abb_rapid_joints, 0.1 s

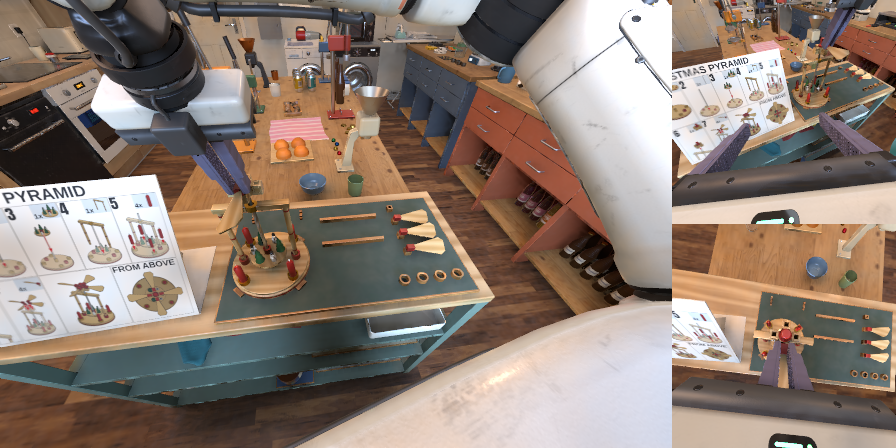R joints 119 6 -92 88 -83 94 94, 474 17 281, 35 -9 -93, -24 -97 0, 13. L joints -21 43 75 138 -70 97 -8, 306 345 261, 65 -51 -56, -54 -83 12, 128. Torso joints 387. Base. Head -21 47. Camera 145 -28 497, 64 -24 -73, -35 -94 0
T_ROB_R: MoveAbsJ [118.8,6.0,-92.0,87.5,-82.6,94.3,94.0], vmax, fine, tool0;
T_ROB_R: g_MoveTo 13.0;
T_ROB_L: MoveAbsJ [-20.9,43.5,74.8,137.9,-69.8,97.3,-8.2], vmax, fine, tool0;
T_ROB_L: g_MoveTo 128.0;
Set_torso [387.3];
Set_base [0.0,0.0,0.0];
Set_head [-20.6,46.6];

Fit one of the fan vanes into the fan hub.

T_ROB_R: g_MoveTo 25.0;
